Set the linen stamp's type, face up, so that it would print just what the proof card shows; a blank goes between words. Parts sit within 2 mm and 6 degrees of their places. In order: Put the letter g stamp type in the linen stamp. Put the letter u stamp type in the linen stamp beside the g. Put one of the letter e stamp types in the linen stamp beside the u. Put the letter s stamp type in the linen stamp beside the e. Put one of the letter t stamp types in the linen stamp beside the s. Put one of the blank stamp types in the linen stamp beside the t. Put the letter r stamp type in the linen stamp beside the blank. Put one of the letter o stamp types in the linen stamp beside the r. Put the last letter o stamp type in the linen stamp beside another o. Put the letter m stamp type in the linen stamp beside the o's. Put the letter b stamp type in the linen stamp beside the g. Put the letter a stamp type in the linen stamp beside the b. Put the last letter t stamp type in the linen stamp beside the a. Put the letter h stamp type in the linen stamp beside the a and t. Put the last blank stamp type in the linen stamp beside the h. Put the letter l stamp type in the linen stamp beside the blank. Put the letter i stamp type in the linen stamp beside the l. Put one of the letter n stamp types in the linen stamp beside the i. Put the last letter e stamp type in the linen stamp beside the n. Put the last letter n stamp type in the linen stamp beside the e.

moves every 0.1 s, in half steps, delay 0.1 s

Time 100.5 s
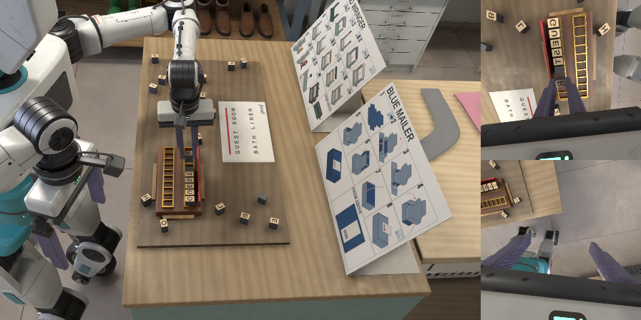C549 R449680356500600500474500403128e399633304 L491730445505600499400505492021e480673520

hold
hold
L500514500
L502528501
L500532500
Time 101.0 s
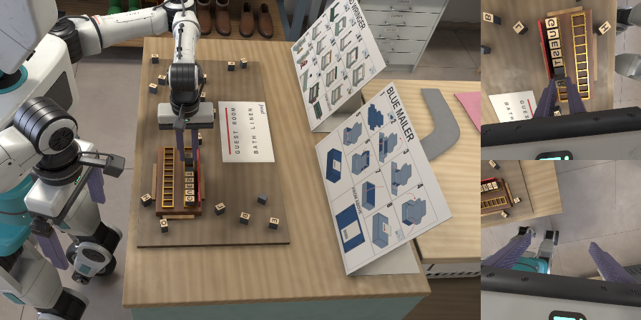C549 R449680356500600500474500403128e399633304 L491733445505600499400505492021e479674520

L500526500
L500520500
L500516500
L500510500
hold
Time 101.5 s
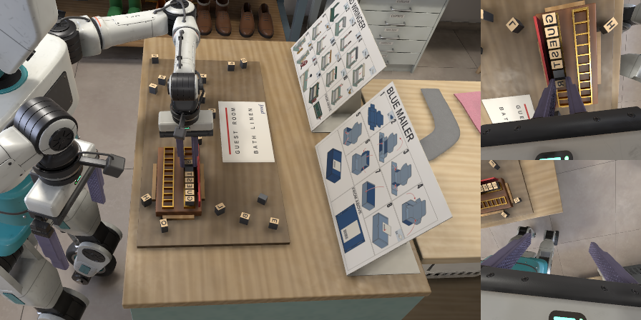C549 R449680356500600500474500403128e399633304 L491738445505600499400505492021e479676520

hold
L500500500500500500510
L500500500500500500504
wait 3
L500500500
hold
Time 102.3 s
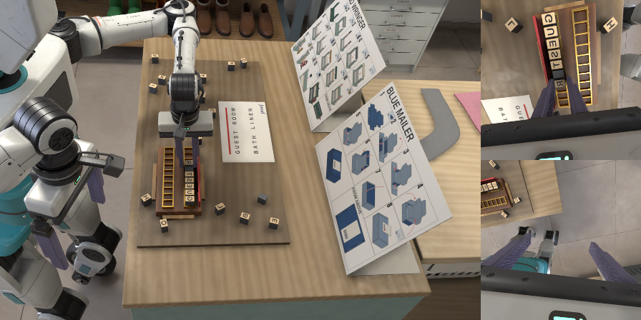C549 R449680356500600500474500403128e399633304 L491738445505600499400505492025e479677520

hold
L502478501
L501456503500500500507
L507456516500504500500
L512470537502510501500
L524482567502520501500
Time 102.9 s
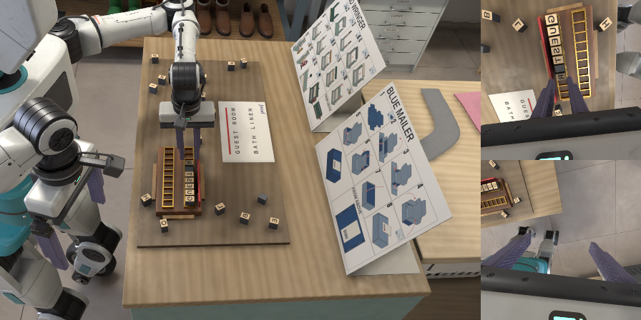C549 R449680356500600500474500403128e399633304 L492730449505600499400505496032e478673523

L531490593502528501500
L536498608502532501500
L538502613502534501500e437502570
L539504616502536501500e436498561
L537506615502536501500e439500552
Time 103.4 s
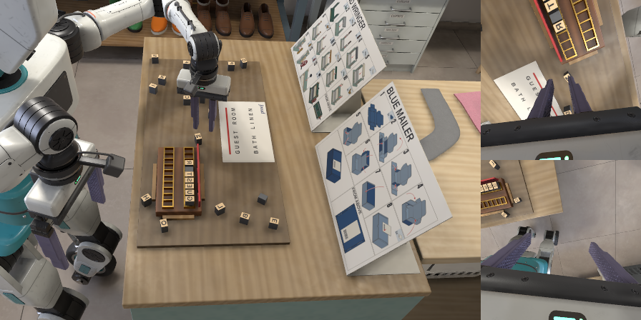C549 R449680356500600500474500403128e399633304 L502730478503600499403503525032e461674542

L538506613502536501500e446502541
L540504614504536501500
L540502614504534500500
L538502613503534499500
L537502615502536501500
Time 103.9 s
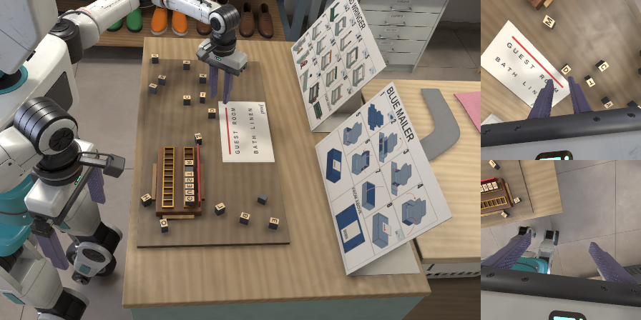C549 R449680356500600500474500403128e399633304 L512731509502600499417502555032e449675551

L539502616502536501500
L540502614502536501500
L540502614503536499500
L540504614503536499500
L540506614502534501500
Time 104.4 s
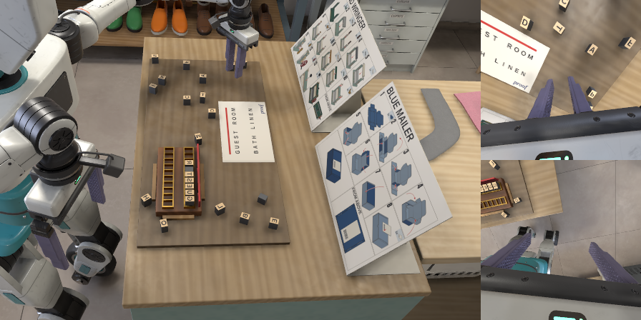C549 R449680356500600500474500403128e399633304 L522731541500600499439501579032e448675551

Re502500501 L537512609504534501500e534494479
L537520600504532500500
L529528575503524499500
L518536548503516499500
L511524521503508499500
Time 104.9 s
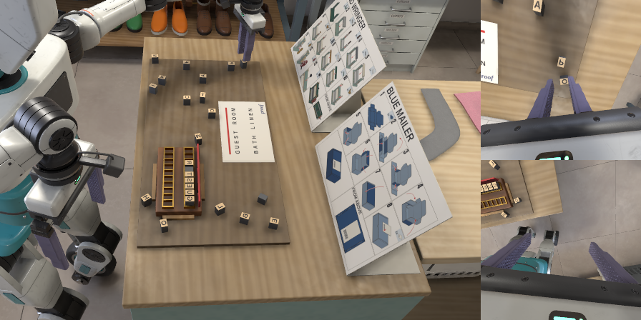C549 R449680356500600500474500403128e399633304 L529738564499600499460501592032e458675545

hold
L503500499
hold
L500504500
L503522499
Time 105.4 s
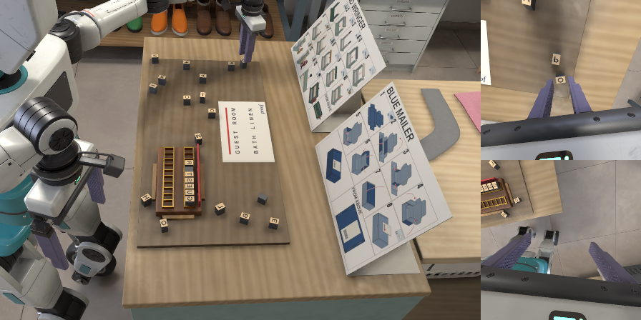C549 R449680356500600500474500403128e399633304 L530739565499600500461500592032e458676545

L503538499500500500486
L502530501
L502512501
hold
hold
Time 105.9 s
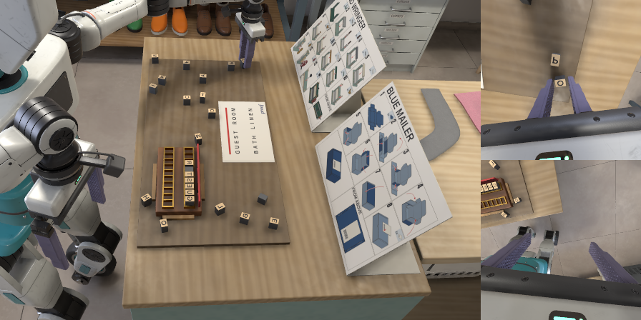C549 R449680356500600500474500403128e399633304 L531745565499600500461500592021e459677544

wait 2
L498500499500500500496
hold
L500500500
hold
L501496498
L501474498500498500500
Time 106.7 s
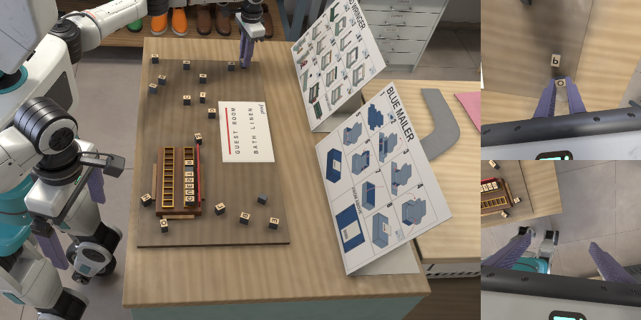C549 R449680356500600500474500403128e399633304 L530745565499600500461500592021e459677545

L500450500500492500500
L499436502500488500500
L499434497500486500500
L495446485500478500500
L488462465500470500500
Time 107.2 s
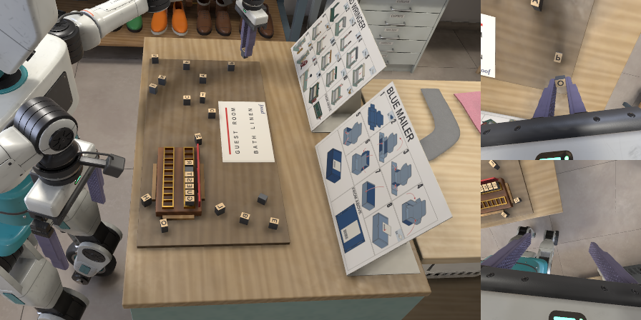C549 R449680356500600500474500403128e399633304 L530730564500600500452500588021e458673545

L477476438500466500500
L468484411498468499500
L462492398498480499500e462498522
L461496391
L460498388497490501500
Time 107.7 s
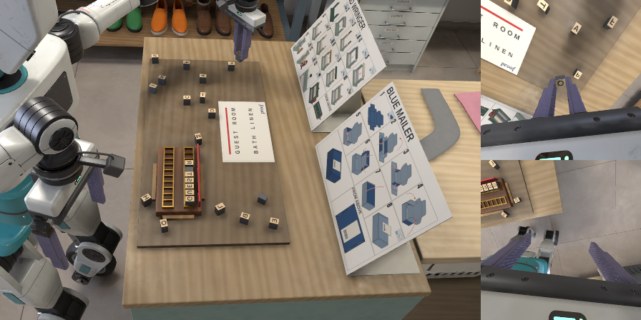C549 R449680356500600500474500403128e399633304 L523725543501600501432500574021e448673551

L460500388497482501500
L460502388496474500500
L461502389496468499500
L461500389496466499500
L460500388497466501500
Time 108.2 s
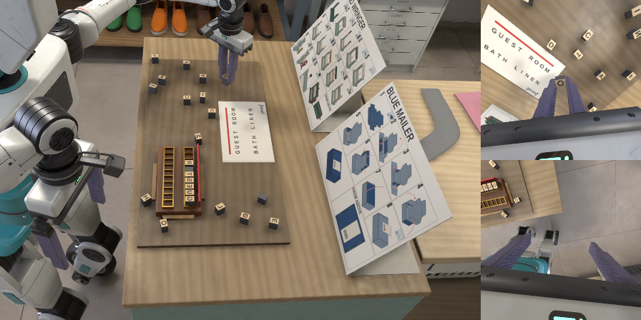C549 R449680356500600500474500403128e399633304 L512725513503600500418502557021e449674551

L460498386497466501500e534492479
L462496387496464500500e538488474
L461496389496464500500
L461498391497466501500
L461500389498466499500
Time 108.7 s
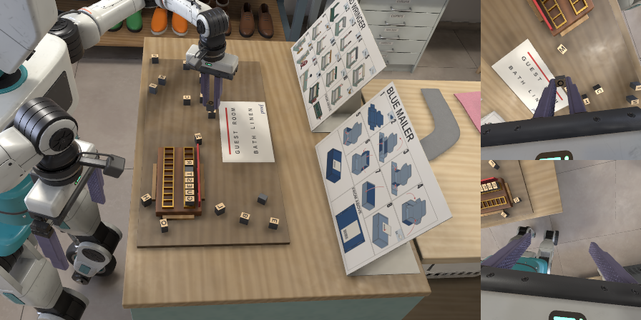C549 R449680356500600500474500403128e399633304 L502724483504600500404504527021e461672543

L461504391496464499500
L462508393496466499500
L465514403496468500500e550492436
L474526428497476501500
L486532454498484499500
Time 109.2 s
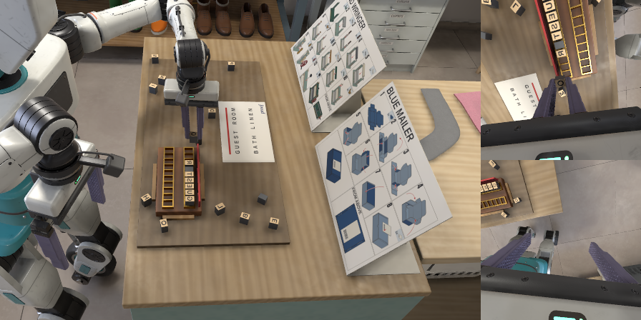C549 R449680356500600500474500403128e399634304 L492726455505600500400505497021e475671527

L493522478
L498508495
hold
L500500500
L500502500
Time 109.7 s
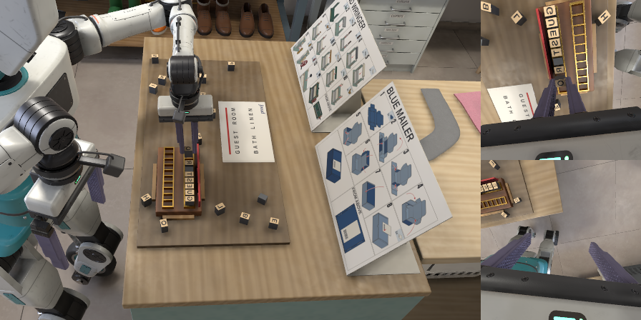C549 R449680356500600500474500403128e399634304 L491730450505600499400505492021e477672525

L500516500
L500528500
L502530501
L499526502
L500522500
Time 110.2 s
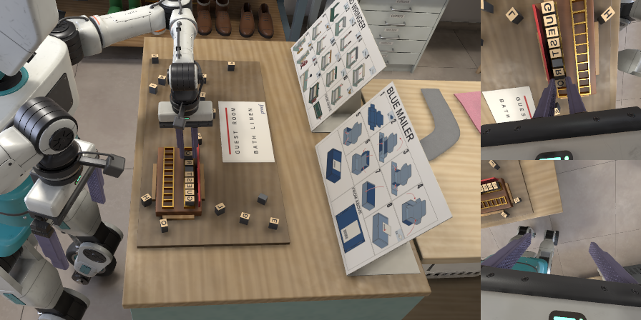C549 R449680356500600500474500403128e399634304 L491736450505600499400505492021e476675525

L500516500
L500510500
hold
hold
L500500500499500502510
L500500500499500502504
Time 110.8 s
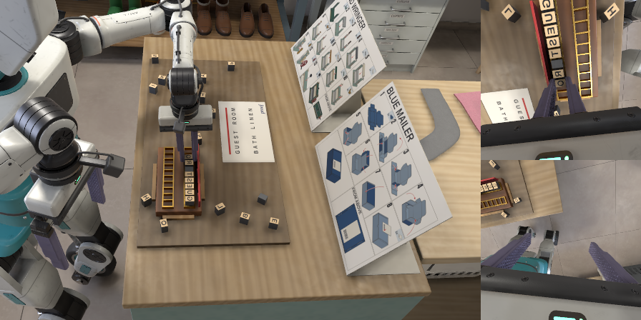C549 R449680356500600500474500403128e399634304 L491739450505600499400505492021e476676525

hold
hold
hold
hold
hold
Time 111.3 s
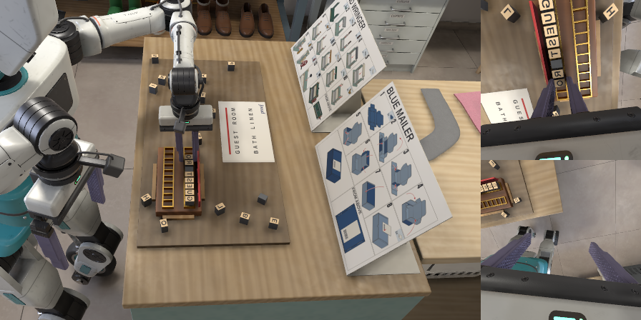C549 R449680356500600500474500403128e399634304 L490739450505600499400505492025e476676525

L502478501
L501456498501502498507
L497450486501510498500
L493458469502524501500
L486468441504546501500
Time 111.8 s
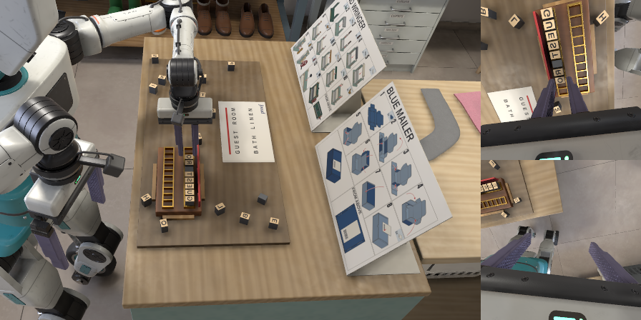C549 R449680356500600500474500403128e399634304 L490729447505600499400505501032e478672522

L482474418504564501500e537482420
L479482404503574503500e536486407
L477490399503578503500e531490398
L477500399501580503500e523498402
L478508401499580502500e515504405
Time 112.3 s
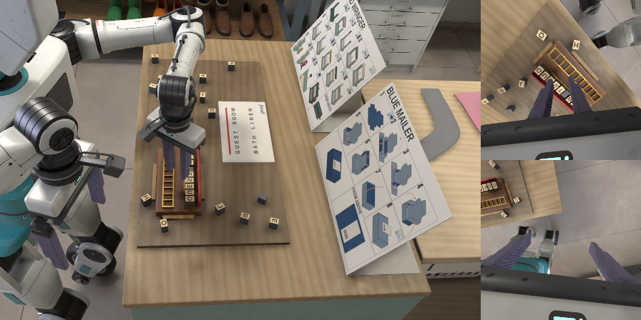C549 R449680356500600500474500403128e399634304 L484725422502600500424501565032e487669496

L479524404499576502500e509514405
L481536409499570502500e502516411
L483556432499552502500
L491564458497534501500
L496544481497516501500
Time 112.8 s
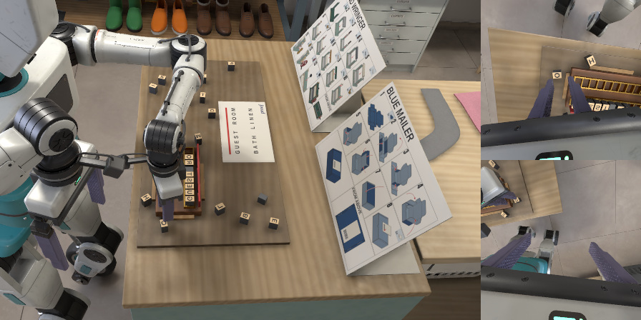C549 R449680356500600500474500403128e399634304 L480737401499600500470499595032e488675476

L500516496498504499500
hold
hold
L502520501
L502538501500500500486
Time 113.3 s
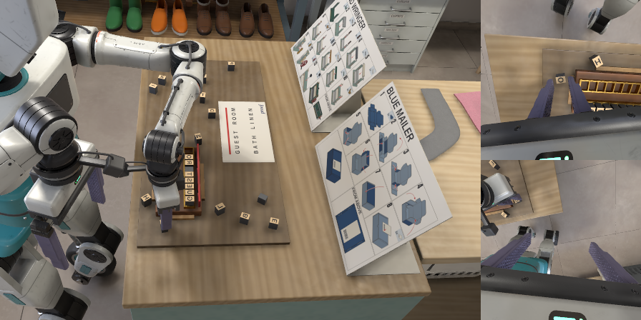C549 R449680356500600500474500403128e399634304 L480740401500600500472500596032e488677475

L501532503
L500512500
hold
L500500500
hold
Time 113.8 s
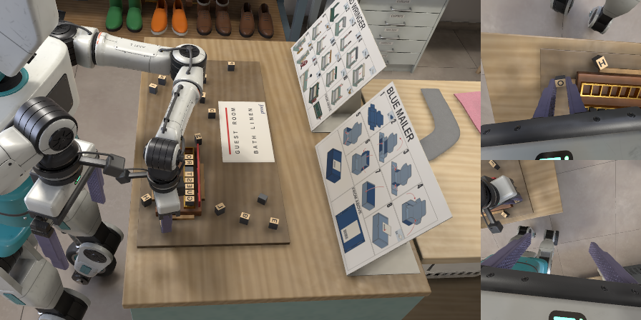C549 R449680356500600500474500403128e399634304 L480744401499600500472500596021e488679476

hold
L500500500
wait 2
L500476500
L500450500
L500434500
L499432502500498500500
L502442516500488500500
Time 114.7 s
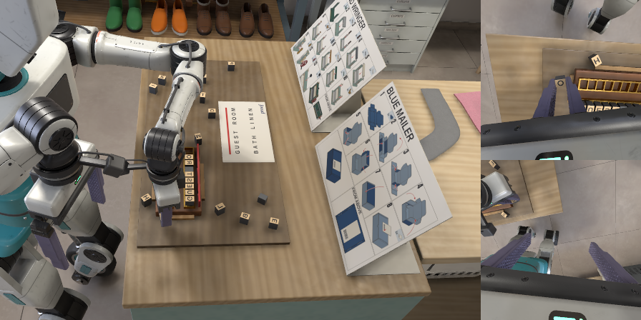C549 R449680356500600500474500403128e399634304 L480733401500600500471500596021e488673475

L508454535500474500500
L512468564500454500500e502478563
L518478588501436498500e499482587
L520488604501426498500e492488600
L522494609501424498500
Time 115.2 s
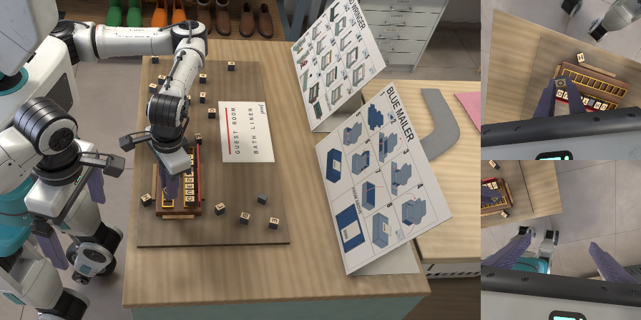C549 R449680356500600500474500403128e399634304 L483723417501600499436502577021e487668494

L522500611501422498500
L522504609498420499500
L521512607498424499500
L518520599498430499500
L512530573501446498500
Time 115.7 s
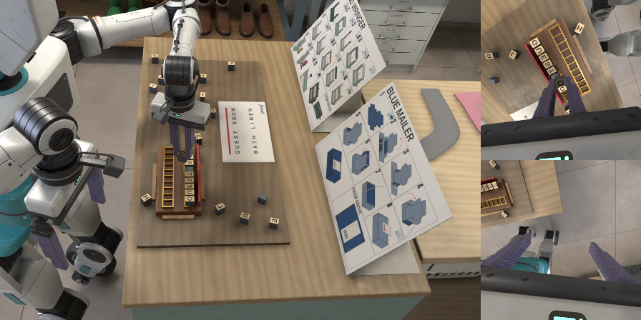C549 R449680356500600500474500403128e399634304 L489725446504600498401504514021e477671524

L509532544501466498500
L505522521500484500500
L502508505500496500500
L500500500
hold
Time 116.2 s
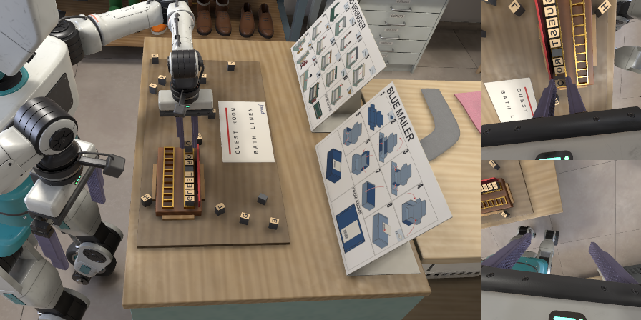C549 R449680356500600500474500403128e399634304 L490730455505600499400505492021e474673529

L500502500
L500514500
L500526500
L500530500
L500526500e499506504
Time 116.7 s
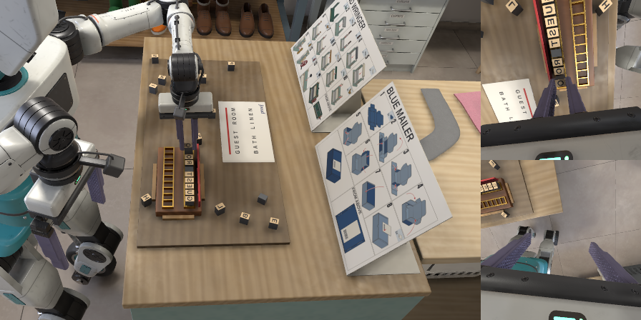C549 R449680356500600500474500403128e399634304 L490734455505600499400505492021e474675529

L500522500e497502503
L500516500
L500510500
hold
hold
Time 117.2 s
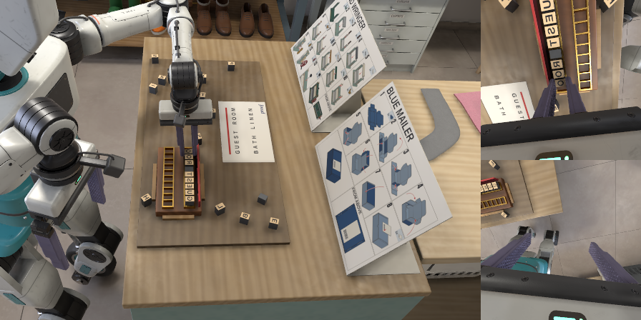C549 R449680356500600500474500403128e399634304 L490738455505600499400505492021e474676529

L500500500500500500510
L500500500500500500504
hold
hold
hold
hold
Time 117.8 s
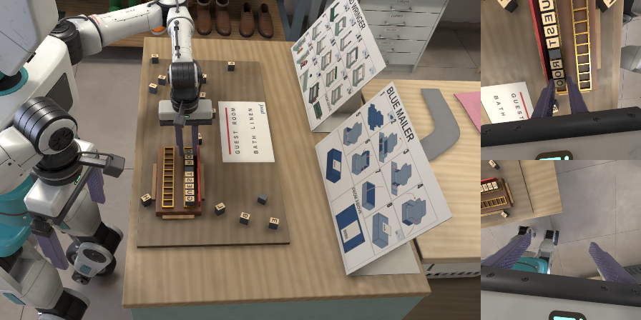C549 R449680356500600500474500403128e399634304 L490738455505600499400505492025e473676529

hold
L500478500
L502456501500502500507
L502454505500510500500
L504468512502524501500
L508482523502544501500
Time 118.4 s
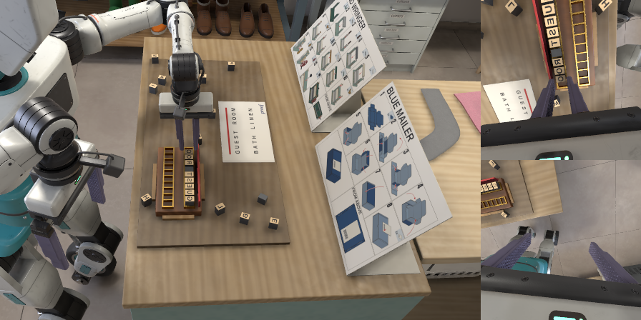C549 R449680356500600500474500403128e399634304 L491730456505600499400505498032e473673530

L511490532503562503500
L512498537503572503500
L513506539504576501500
L513514539504578501500e477502527
L513518537503576503500
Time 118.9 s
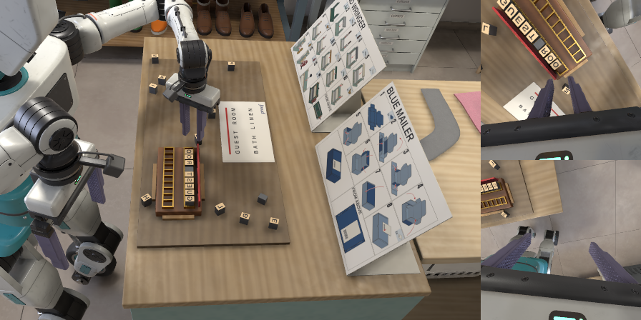C549 R449680356500600500474500403128e399634304 L494730465502600499418502557032e468674537

L513524537501574503500
L512532535501570503500
L509532527502552501500
L504530517500534500500
L502518507500516500500
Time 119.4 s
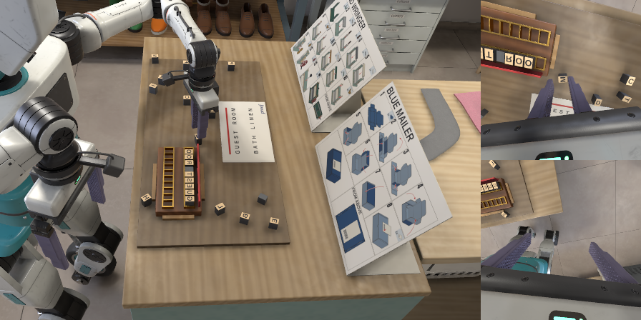C549 R449680356500600500474500403128e399634304 L497737474499600500463500593032e463677541

hold
L500500500
L500500500500500500500
hold
L500504500
L502522501
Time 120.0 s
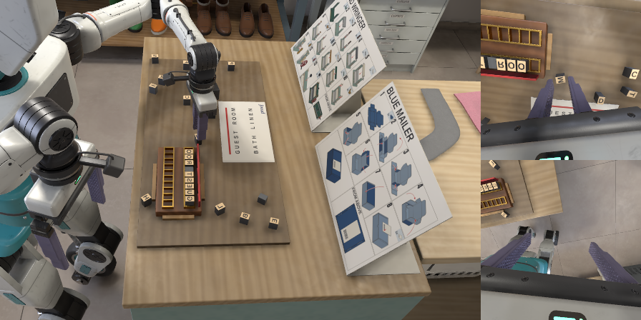C549 R449680356500600500474500403128e399634304 L497739474499600500468500595032e463677541

L502538501500500500486
L500530500
L500512500
hold
hold
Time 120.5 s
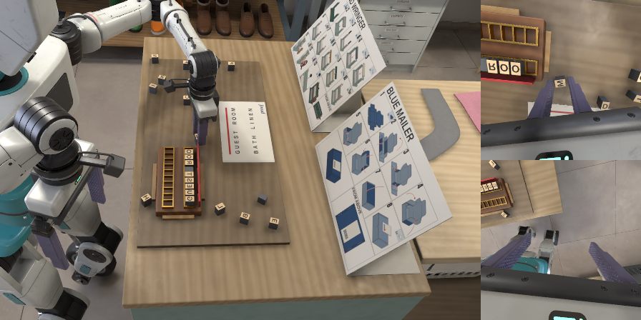C549 R449680356500600500474500403128e399634304 L497745475499600500468500595021e463679541

hold
hold
L500500500500500500496
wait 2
L500474500
L500448500
L500434500
L501434498500498500500e505476493
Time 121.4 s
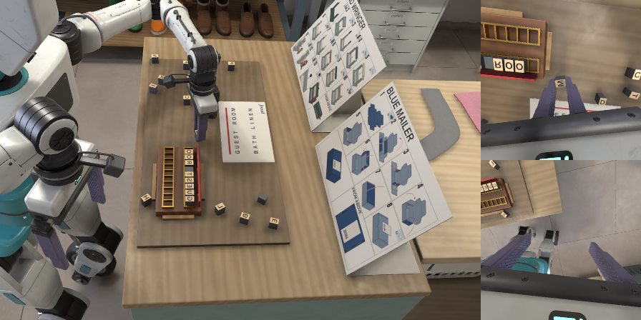C549 R449680356500600500474500403128e399634304 L497737475500600500468500595021e463677541

L498444495500490500500e507478492
L495458492500476500500e507484492
L491472484500456500500e511490489
L488482476501438498500e514490486
L486490471499428497500e515494484
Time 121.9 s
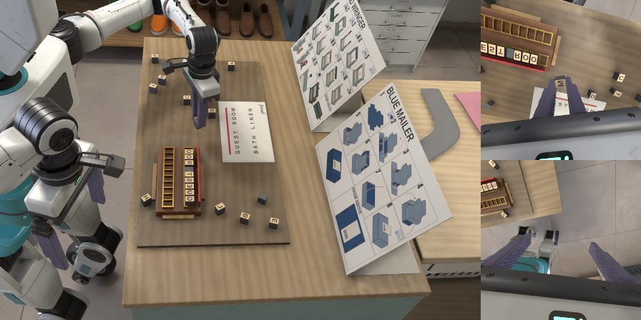C549 R449680356500600500474500403128e399633304 L496725472500600500445500583021e465672539

L486496471497424497500e512494485
L486502471496424499500e511496487
L487506472496424499500e512494485
L487512472496426499500
L487518473497430497500
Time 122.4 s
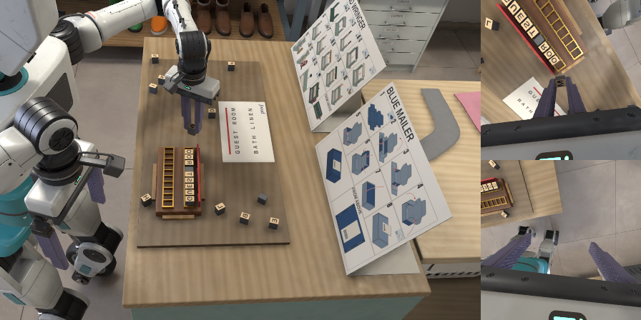C549 R449680356500600500474500403128e399634304 L492725464503600499404504527021e469671535

L488524480498448499500
L494526487498468499500
L498518493498484499500
hold
hold
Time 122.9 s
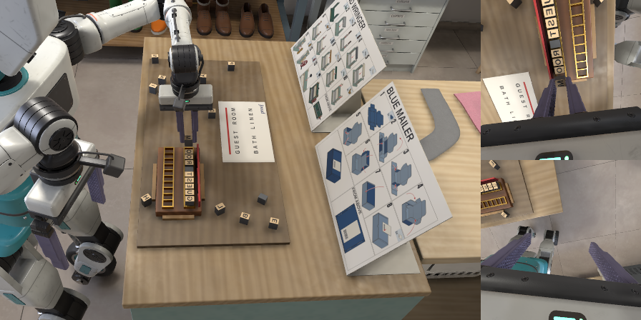C549 R449680356500600500474500403128e399634304 L490730460505600499400505493021e470673533

L499500502500500500500
L499502502
L500514500
L500526500500498500500
L500530500
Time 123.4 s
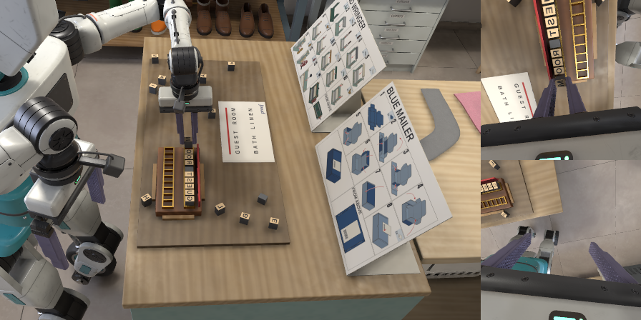C549 R449680356500600500474500403128e399634304 L490733460505600499400505492021e470674533

L502526501
L500522500
L500516500
L499510502
hold
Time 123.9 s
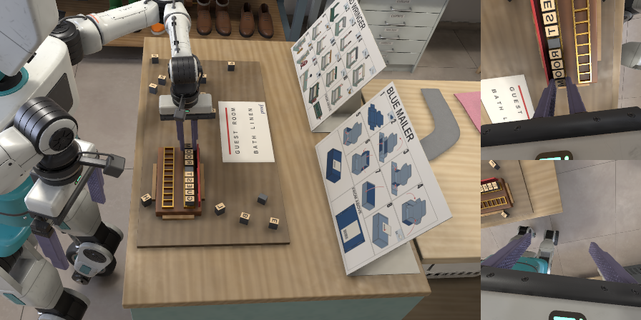C549 R449680356500600500474500403128e399634304 L490739460505600499400505492021e470676534

hold
L500500500500500500510
L500500500500500500504
hold
hold
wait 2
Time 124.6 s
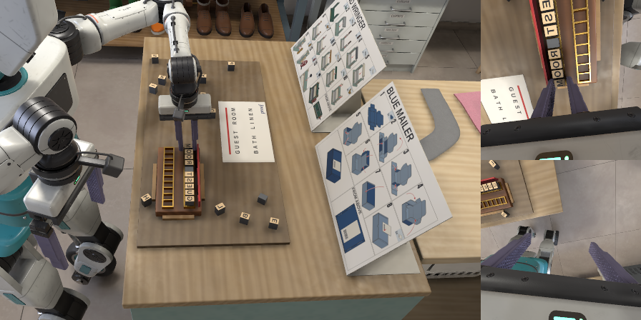C549 R449680356500600500474500403128e399634304 L490739460505600499400505492025e470676534

hold
L500478500
L503456499500498500507
L507456492500488500500
L512468481499474502500
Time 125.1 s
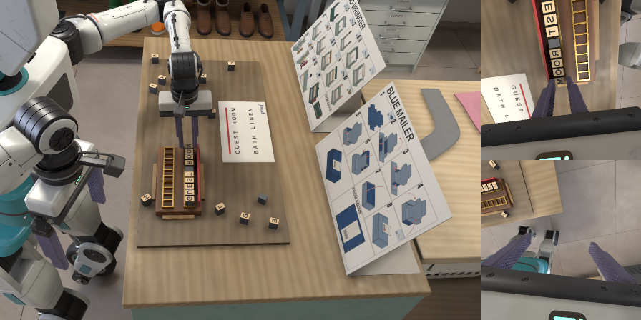C549 R449680356500600500474500403128e399634304 L490732459505600499401505488032e471674533

L524482466497452501500e524482464
L534490455497432501500
L539496449497420501500
L541502445495416502500
L541506443495416502500
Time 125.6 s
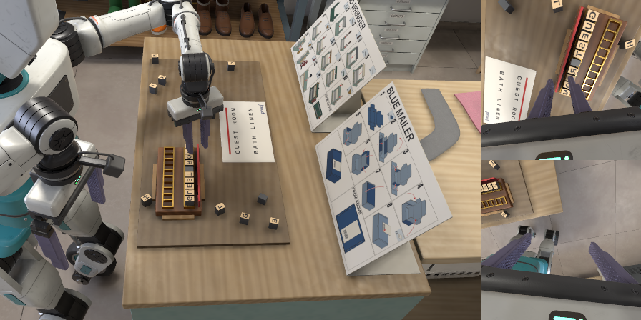C549 R449680356500600500474500403128e399635305 L498729449504600500422503438032e479671520

L541506443497416501500
L541508443497414501500
L541508445497414501500
L542508446497416501500e518496443
L542508446496416499500e516490437
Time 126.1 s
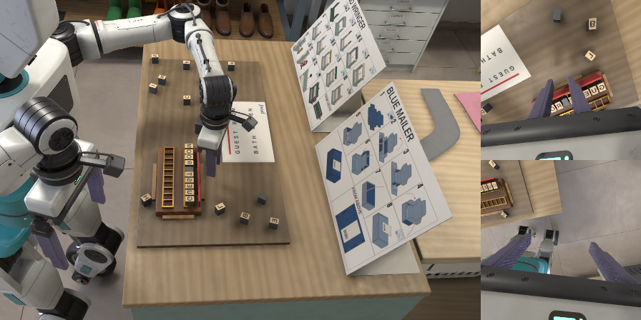C549 R449680356500600500474500403128e399634304 L510731433502600500491501400032e486671503

L541508443498414499500
L541508445498414499500
L543508444498416499500
L541512445498416499500
L540516447498418499500
